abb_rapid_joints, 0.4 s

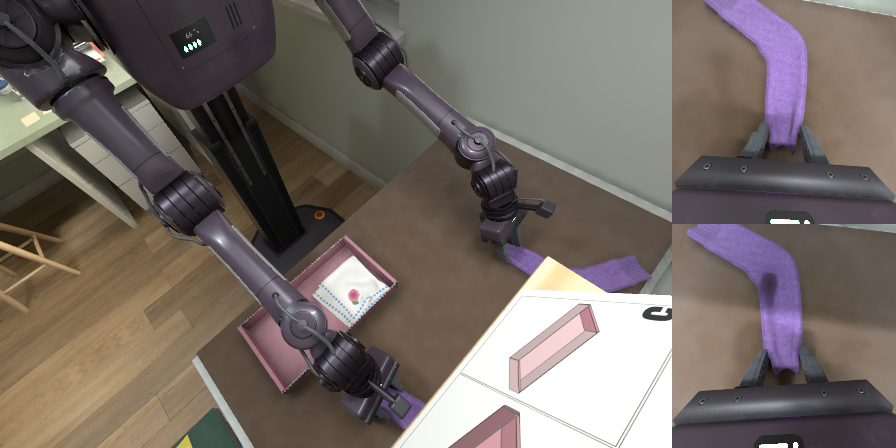R joints 32 -4 2 43 -3 -50 -12, 679 -168 30, 41 10 -91, 24 -97 0, 45. L joints 28 14 -16 51 -17 -46 33, 665 265 29, 46 3 -89, 7 -100 0, 44. Torso joints 825. Base. Camera 696 -196 736, -46 28 -84, 68 72 -14
T_ROB_R: MoveAbsJ [32.4,-3.8,1.5,42.5,-2.9,-50.5,-11.7], vmax, fine, tool0;
T_ROB_R: g_MoveTo 44.6;
T_ROB_L: MoveAbsJ [28.2,13.8,-16.3,50.5,-16.6,-46.3,32.5], vmax, fine, tool0;
T_ROB_L: g_MoveTo 44.4;
Set_torso [825.5];
Set_base [0.0,0.0,0.0];

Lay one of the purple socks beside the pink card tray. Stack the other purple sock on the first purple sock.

T_ROB_R: MoveAbsJ [32.4,-3.8,1.5,42.6,-2.9,-50.7,-11.6], vmax, fine, tool0;
T_ROB_R: g_MoveTo 37.6;
T_ROB_L: MoveAbsJ [28.2,13.8,-16.2,50.5,-16.7,-46.2,32.5], vmax, fine, tool0;
T_ROB_L: g_MoveTo 40.4;
Set_base [0.0,0.1,0.0];
